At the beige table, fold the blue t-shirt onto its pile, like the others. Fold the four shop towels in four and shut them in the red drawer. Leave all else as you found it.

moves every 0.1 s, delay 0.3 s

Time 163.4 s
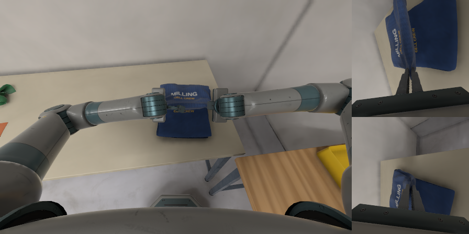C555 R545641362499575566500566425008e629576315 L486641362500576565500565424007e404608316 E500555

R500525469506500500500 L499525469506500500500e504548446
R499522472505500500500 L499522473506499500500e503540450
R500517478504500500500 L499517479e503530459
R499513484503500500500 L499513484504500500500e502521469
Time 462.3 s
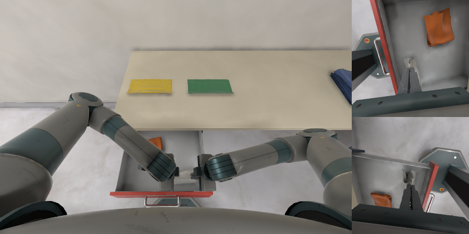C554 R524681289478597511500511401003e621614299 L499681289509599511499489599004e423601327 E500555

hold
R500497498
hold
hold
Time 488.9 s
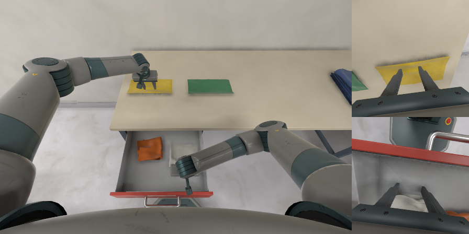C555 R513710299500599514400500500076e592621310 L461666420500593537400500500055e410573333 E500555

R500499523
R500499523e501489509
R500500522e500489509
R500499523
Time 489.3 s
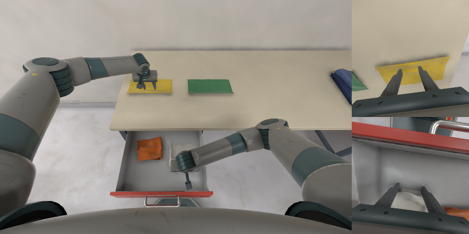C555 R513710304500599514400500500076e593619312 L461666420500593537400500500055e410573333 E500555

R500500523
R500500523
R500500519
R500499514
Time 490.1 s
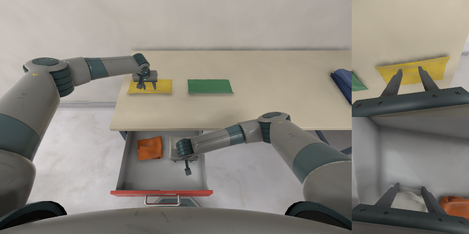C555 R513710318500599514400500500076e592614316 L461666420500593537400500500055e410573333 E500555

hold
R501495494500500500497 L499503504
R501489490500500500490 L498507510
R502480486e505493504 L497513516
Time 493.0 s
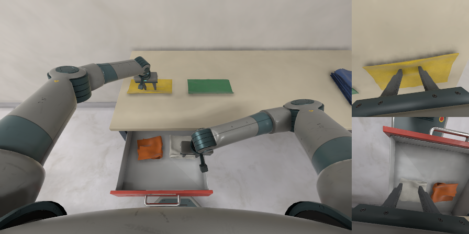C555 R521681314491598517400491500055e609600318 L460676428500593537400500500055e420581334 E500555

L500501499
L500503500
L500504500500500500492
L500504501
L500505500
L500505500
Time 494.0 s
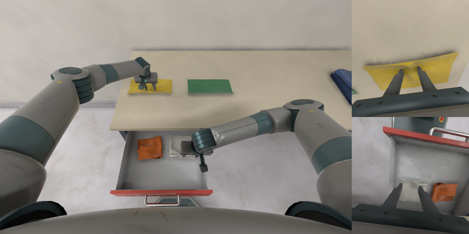C554 R521681315491598517400491500055e608600319 L460677430500593538400500500042e422582335 E500555

L499504498500500500494
hold
L499504498500500500492
hold
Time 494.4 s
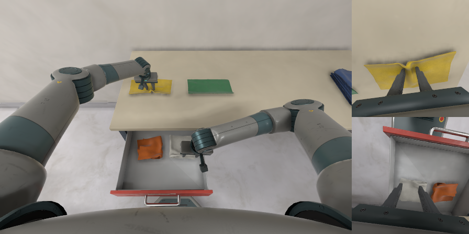C554 R521681315491598517400491500055e608600319 L460677429500593538400500500030e422582335 E500555

L499505498500500500494
hold
L499504497499500500492
hold
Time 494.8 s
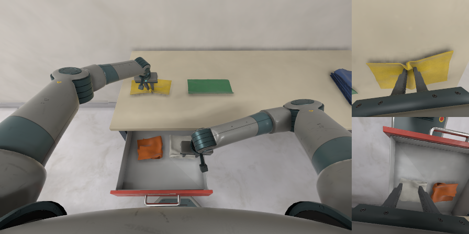C554 R521681315491598517400491500055e608600319 L460676430500593538400500500018e421582334 E500555

L500505497499500500496
hold
hold
hold
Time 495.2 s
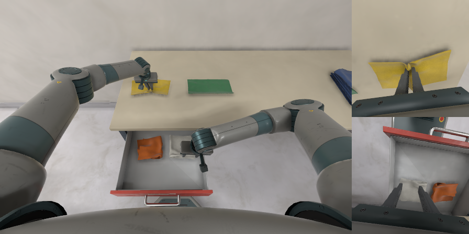C554 R521681315491598517400491500055e608600319 L460677429500593538400500500006e421582334 E500555

L499504497
hold
L499505497
hold
hold
hold
L499504497
hold
L499505497
hold
hold
hold
hold
hold
hold
L499504497
hold
L499505497
hold
hold
hold
hold
hold
hold
hold
L499504497
hold
L499505497
hold
hold
hold
hold
hold
hold
hold
L499504497
hold
L499505497
hold
hold
hold
hold
hold
hold
L499504497
hold
L499505497
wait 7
L499497498
L499494497
L499485496500500501500
L499474496500500501495
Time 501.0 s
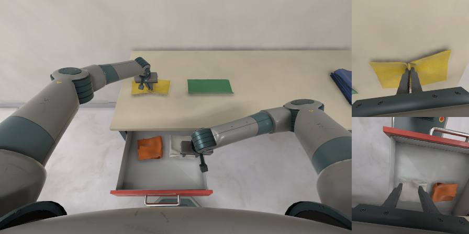C554 R521681315491598517400491500055e608600319 L460677429500593538400500500006e421582334 E500555

L501462494
L501455492
L503448490e483469503
L504445487
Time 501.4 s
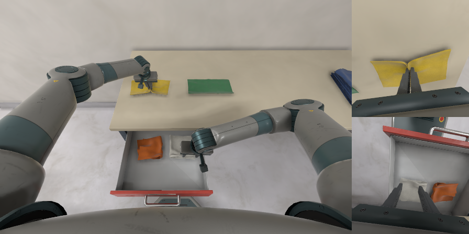C555 R521681314491598517400491500055e609600318 L460674428500593537400500500004e419580334 E500555

L506445484
L508448481
L510457479
L511467477
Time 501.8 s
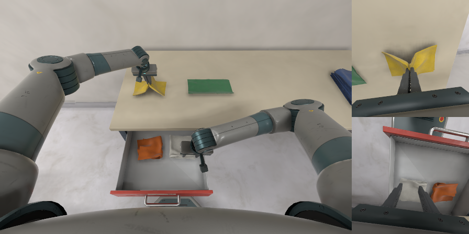C555 R521681314491598517400491500055e609600318 L460659426499593538400499500003e413571335 E500555

L512477475
L513485473e494490499
L515489471e495491499
L517492468500500500500e496493499
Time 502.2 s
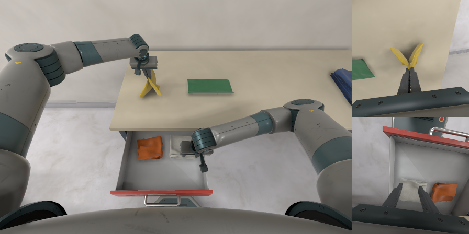C555 R521680314491598517400491500055e609600318 L463646421499593538400499500003e407563334 E500555

L519493465e498495500
L521494463e497496499
L524494460500500500500e500498500
L525495458501500500500e502498501
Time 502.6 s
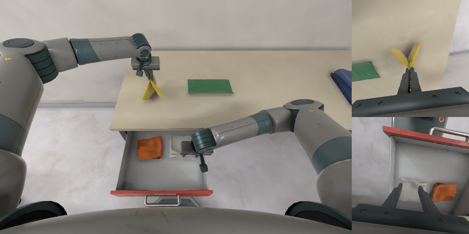C555 R521681314491598517400491500055e609600318 L468642412499593538400499500003e404560333 E500555

L528496455
L529497453501500500500
L531497450
L532497449501500500500
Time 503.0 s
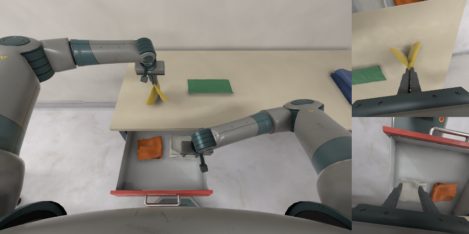C555 R521681314491598517400491500055e609600318 L475640401499592538400499500003e403558333 E500555

L531498451e517502506
L528498455e518503506
L522499464e515502505
L517499472e513502504
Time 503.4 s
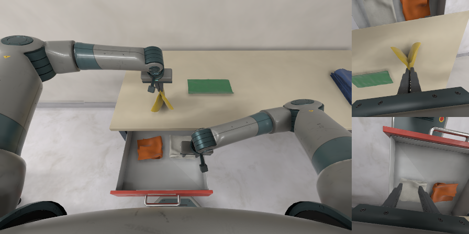C555 R521681314491598517400491500055e609600318 L484639387499592539400499499003e406559334 E500555

L510499482500500500500
hold
hold
L501499498
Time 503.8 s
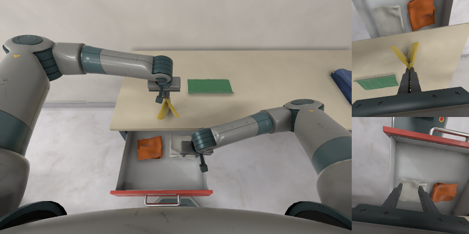C555 R521680314491598517400491500055e608600318 L491639375499592540400499499003e410559336 E500555

hold
hold
hold
hold
hold
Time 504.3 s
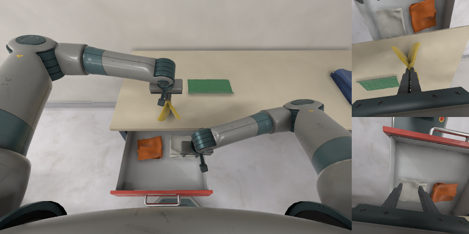C555 R521681314491598517400491500055e609600318 L493639373499592540400499499003e411559336 E500555

R506497500500499500500 L500499495
R512495500500498500500 L502499491
R523492501500496500500 L504499484500500499500
R533490501501495500500 L506499478500500498500
R543487502501493500500e546473484 L509500471
R551485502502491500497e554466479 L512501465500500498500
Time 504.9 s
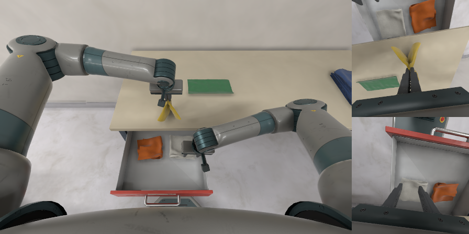C555 R523680315491598517400491499055e610599318 L493639371499592540400499500003e411559336 E500555

R554483503502489501500 L515502462499500498500
R556483503502488500500 L517502460499500498500
R555484504502487500500 L518502460499500497500e515508503
R554486504502486500500 L519503460
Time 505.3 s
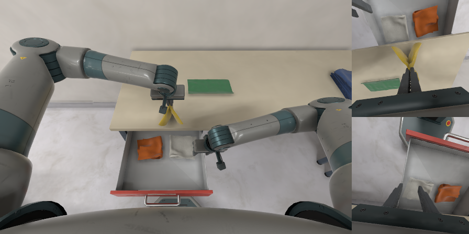C555 R536676316489598517401491491052e622593314 L496639363501592540400501499003e412561336 E500555

R552488505502486500500 L520503460499501497500
R550490505503485501497 L521504460
R548492506503485501500 L522504460498500498500
R547494506504484501500e535469458 L523504460498500498500e528513503
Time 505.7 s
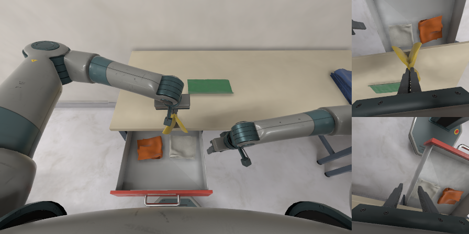C554 R552672317486597518403491477052e640581303 L502640352503592539400504500003e416563337 E500555

R546496507504484501500 L525504460e532512504
R545497507505483501500 L527504459499500497500e534513503
R545498508506481501500 L530505458
R545499508507479502500 L533505456499500497500
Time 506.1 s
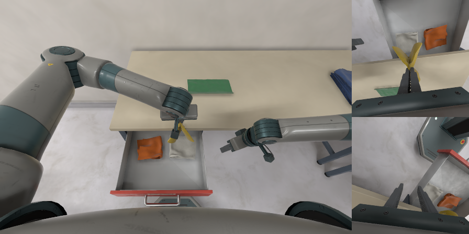C554 R567670320482597518408491461049e653571290 L509642340506592538400506500003e423568338 E500555

R545499509508478503500 L537506455
R545500509509477503500 L539507455498501498500
R543500511509477504500 L541508455
R541500511510476504497e511493465 L542510456499500498500e558520490
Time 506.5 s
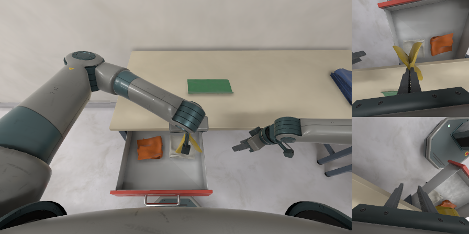C554 R581670322477595520418492443049e661563276 L518643327508593537400509500003e435572339 E500555

R538500511509476505500 L543511458499500497500
R536500511510476505500 L543512459
R533500510509477505500 L541512462499500497500
R528500510508478505500 L540514465
